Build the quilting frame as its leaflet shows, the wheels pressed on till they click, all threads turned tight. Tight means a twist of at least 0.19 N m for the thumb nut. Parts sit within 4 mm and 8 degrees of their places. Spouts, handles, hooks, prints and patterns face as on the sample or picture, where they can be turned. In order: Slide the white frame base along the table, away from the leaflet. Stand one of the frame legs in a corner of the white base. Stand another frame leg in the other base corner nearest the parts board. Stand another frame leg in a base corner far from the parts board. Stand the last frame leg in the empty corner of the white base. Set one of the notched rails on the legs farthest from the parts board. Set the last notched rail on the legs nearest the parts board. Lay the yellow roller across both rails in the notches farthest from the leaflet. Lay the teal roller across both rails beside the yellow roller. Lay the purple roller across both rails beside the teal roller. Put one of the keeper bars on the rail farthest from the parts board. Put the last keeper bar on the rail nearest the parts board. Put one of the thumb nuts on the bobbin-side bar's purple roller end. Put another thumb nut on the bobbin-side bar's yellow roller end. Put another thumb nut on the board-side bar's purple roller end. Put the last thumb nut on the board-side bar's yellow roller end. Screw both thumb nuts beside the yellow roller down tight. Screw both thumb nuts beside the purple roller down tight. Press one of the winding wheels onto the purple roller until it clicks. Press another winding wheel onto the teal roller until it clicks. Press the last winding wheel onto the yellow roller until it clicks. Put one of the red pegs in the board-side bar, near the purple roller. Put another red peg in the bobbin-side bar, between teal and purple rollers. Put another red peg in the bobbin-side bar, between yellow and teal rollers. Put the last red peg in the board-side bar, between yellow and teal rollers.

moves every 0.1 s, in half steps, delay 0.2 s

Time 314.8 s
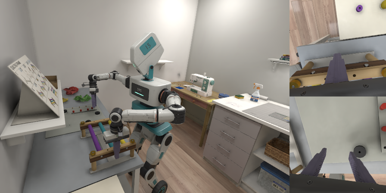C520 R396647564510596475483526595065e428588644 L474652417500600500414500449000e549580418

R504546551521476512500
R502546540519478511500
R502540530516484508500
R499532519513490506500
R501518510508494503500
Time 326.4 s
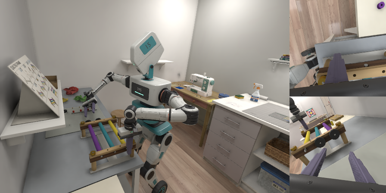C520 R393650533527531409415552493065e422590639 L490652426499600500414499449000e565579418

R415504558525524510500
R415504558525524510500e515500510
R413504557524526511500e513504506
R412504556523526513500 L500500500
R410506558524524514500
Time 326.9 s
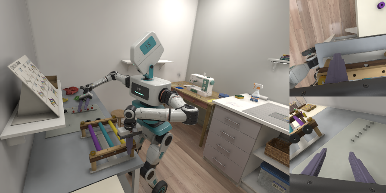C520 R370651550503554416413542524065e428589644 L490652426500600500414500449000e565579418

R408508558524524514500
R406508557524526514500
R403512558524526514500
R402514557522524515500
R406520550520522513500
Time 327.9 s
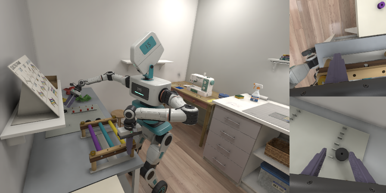C520 R321658579457576452428503569065e419589636 L490652426500600500414500449000e565579418

hold
hold
R497516493
R492534487
R490538486
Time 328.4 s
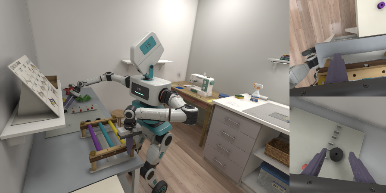C520 R318660580454577455430500571065e417589634 L490652426500600500414500449000e565579418

R492532490
R493524493
R494518494
R497512498
hold
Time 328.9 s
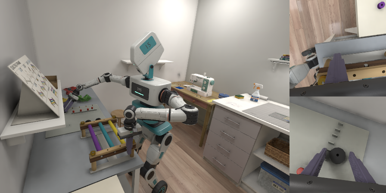C520 R315668577454577455430500571065e413591629 L490652426500600500414500449000e565579418

hold
hold
R500498500500500500472
hold
R500500500
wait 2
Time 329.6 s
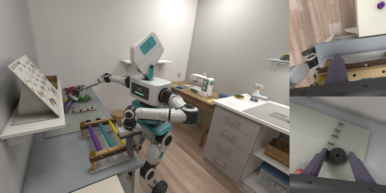C520 R315670576454577455430500571065e413592629 L490652426500600500414500449000e565579418

hold
hold
hold
R507478497498502496500
R519456493495506489500
R540446484492510480500
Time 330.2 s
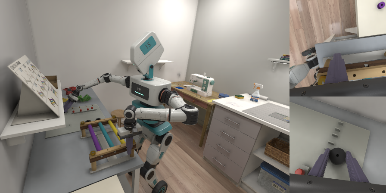C520 R315669576455577455430501571046e413592629 L490652426500600500414500449000e565579418

R559452477487514472500
R569462477485516468500
R572470476486516467500
R573476474488516468500
R573480474488518468500
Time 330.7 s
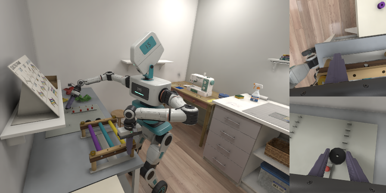C520 R329657571466581452442523578046e418589635 L490652426500600500414500449000e565579418

R572484476488518468500
R570484475491518467500
R570486475491518467500
R568488474491518467500e514506512 Le501500498
R569490477492518468500
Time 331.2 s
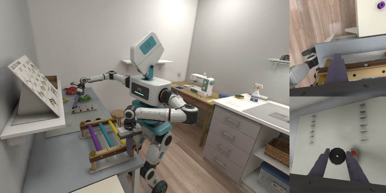C520 R349652564483583448467545583046e423588640 L490652426500600500414500449000e565579418

R567490475492518468500
R567494475494520467500
R568494474494520467500
R568492474495520468500
R567494475497518469500
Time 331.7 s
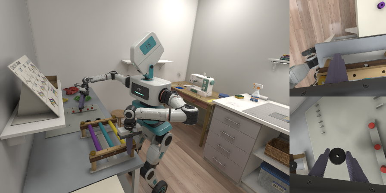C520 R368649557498583444498556583046e427588643 L490652426500600500414500449000e565579418

R567496473498518467500
R567496473498520467500
R568496474498520467500
R568496474498520467500e507506504 Le500498500
R566498470500520468500
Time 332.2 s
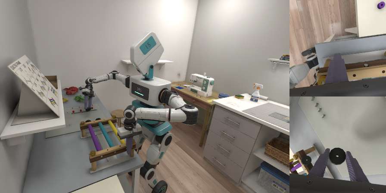C520 R386648550511580441531554578046e429588645 L490652426500600500414500449000e565579418

R566498470501518467500
R569500469501518467500
R570500468502520468500
R570502468504520469500
R571502463502518468500
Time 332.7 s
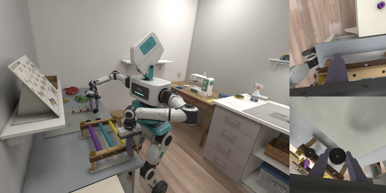C520 R405648542524574437560540570046e430588646 L490652426500600500414500449000e565579418

R572504462504518466500
R571506459505518467500
R569508455506518470500
R563510453505516472500
R548510458504512476500
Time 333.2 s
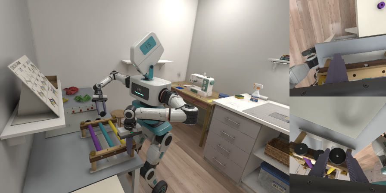C520 R425649531534568435580515558046e428587644 L490652426500600500414500449000e565579418

R532510466502510482500
R517506482501506491500
R506500494
hold
hold
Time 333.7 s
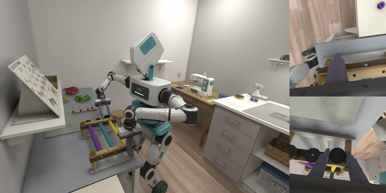C520 R435651522539564434586500550046e421589639 L490652426500600500414500449000e565579418

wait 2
R501500496 L496500507
R502500489502500501500 L494502513
R505500489 L493502514
R508500488 L492500512
R508500488 L494500508
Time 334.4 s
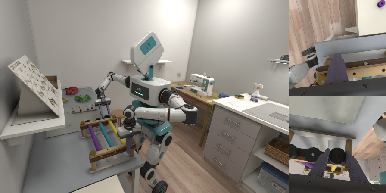C520 R435651521538565434586500551046e420589638 L490652428500600500414500449000e564579418

R507500486 L497500505
R507500486 L498500503
R509500487 L498500503
R506500492
hold
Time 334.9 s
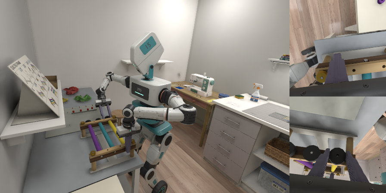C520 R437651518538565434586501551046e418590635 L488652430500600500414500449000e562579418

hold
R502500494 L499500502
R505500489 L497500505
R509500487 L493500510
R511500483 L492500516
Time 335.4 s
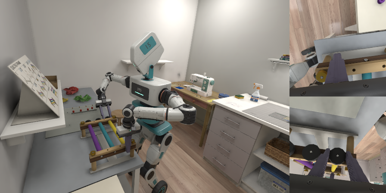C520 R437651516538565434586500550046e417590634 L488652430500600499414500449000e562579417

R515500478 L488500521
R517500475e480500479 L486500524
Re483498479
hold
hold
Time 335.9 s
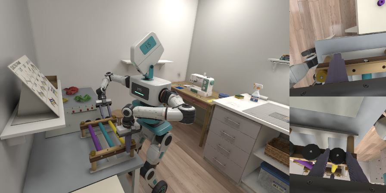C520 R438651516537566435587500550046e416590633 L488652429502600497414500448000e561579417

hold
R511502483 L490500518
R507500490 L495500511
R502500497 L498500503
R501500503 L502500497
R498500506 L507500486
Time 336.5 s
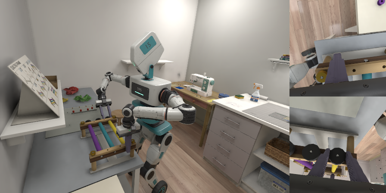C520 R438651516538566435587500550046e416589633 L489652430501600498414500449000e561579417

R497500508 L511500481
R497500505 L508500488
L502500497
hold
hold
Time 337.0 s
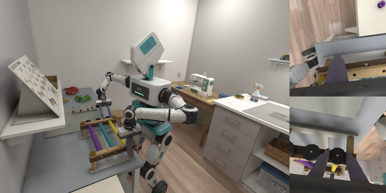C520 R437651516538565434586501550046e417589634 L490653427500600500414500449000e564579418

hold
R499500502
R501500498
R502500497 L500500500
hold
hold
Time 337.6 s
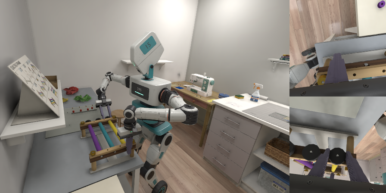C520 R438651516538565434586500550046e417589634 L490652427500600500414500449000e564579418

hold
R500500500500500500519
hold
hold
hold
hold
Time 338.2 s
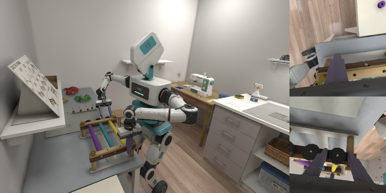C520 R438651516538565434586500550065e416589633 L490652427500600500414500449000e564579418

hold
R487492523500498500500 L516492484499496504540
R470484548502496504500 L536484469500490507540
R457482567504488512500 L556472463501484510540
R448486581505480521500 L572464464501480510540
R442488586508478524500 L581458470500478507540
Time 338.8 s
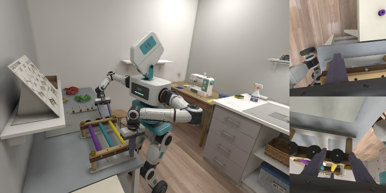C520 R433649523538567436585502553065e420588637 L495650422496600500417497445000e571580418

R442490586509476526500e530500527 L584456475501478506539
R441494583510474524500e522504517 L586460480502476501500
R442498579510474524500e515502510 L591462484501476498500
R443500577512474525500e512500508 L594466489503478495500
R446500577515474524500e508502506 L595470492503478492500
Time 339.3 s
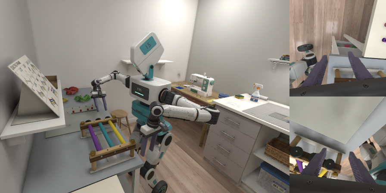C520 R418646546535579449569515570065e430588646 L518639415490600499431492428061e596583427

R445502574515476524500e505502503 L590478495502480489500
R445504574515476524500e503500502 L584486501502484489500
R445506574516474523500e502500501 L568498503502488489500
R444508573516474523500 L549506502501492491500
R443512570517476521500 L525506502500496493500
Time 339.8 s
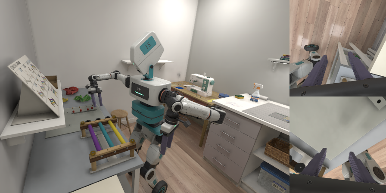C520 R403646567525591467546519587065e433588648 L542632414496600500445498417061e611588438

R444516573517476521500 L507502500
R444520573517476521500
R444524573518476520500
R444532566518478520500
R449538557518480520500e499502502
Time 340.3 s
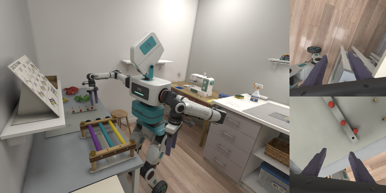C520 R388650587512598486521511597065e434587648 L547633414500600500447500415061e613589441

R462540542514484514500e499504502
R478536526510488509500e499502502
R489522512507494507500
R496508502
hold
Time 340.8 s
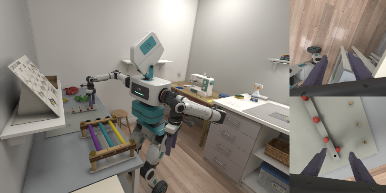C520 R377660599501600500505500600065e433587648 L547633414500600500447500415061e613589440

hold
R501520498498500499469
R499538497
R499538497
R500528500
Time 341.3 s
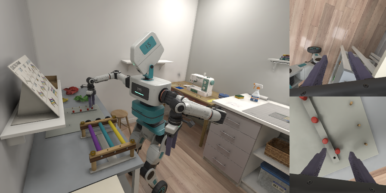C520 R377663599500600500505500600065e433587648 L547633414500600500447500415061e613589441

R500514500
R500504500
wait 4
R500500500500500500474
hold
hold
